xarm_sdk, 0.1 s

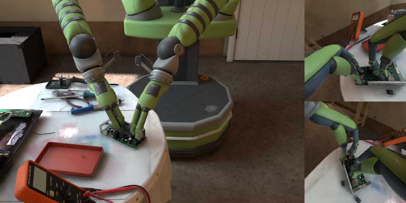R 799 -195 35, -15 23 -96, 95 31 -8, 0, tips 14 40 145, 24 44 145, 7 46 146. L 843 -126 41, 3 -24 -97, -98 21 -8, 24, tips 15 -19 147, 24 -55 146, 6 -61 143. Camera 1600 -34 604, -85 -6 -52, -6 100 -2
right.set_servo_cartesian([799.0, -194.6, 35.4, -175.4, -15.2, 106.7])
right.set_gripper_position(0)
right.move_thumb(14.0, 40.2, 144.8)
right.move_index(24.2, 44.1, 144.9)
right.move_middle(6.8, 45.5, 145.6)
left.set_servo_cartesian([843.1, -126.1, 41.2, -175.1, -12.9, -103.0])
left.set_gripper_position(173)
left.move_thumb(14.8, -19.2, 146.8)
left.move_index(24.3, -55.5, 146.2)
left.move_middle(6.5, -61.0, 143.0)

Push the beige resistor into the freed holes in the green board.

right.set_servo_cartesian([799.0, -194.7, 34.1, -175.4, -15.2, 106.7])
right.move_thumb(15.6, 46.6, 143.7)
right.move_index(21.9, 37.9, 141.4)
right.move_middle(5.5, 39.4, 142.4)
left.set_servo_cartesian([842.5, -126.0, 37.9, -175.1, -12.9, -102.9])
left.set_gripper_position(61)
left.move_thumb(21.5, -57.2, 143.8)
left.move_index(17.2, -23.8, 129.0)
left.move_middle(6.4, -48.3, 137.2)
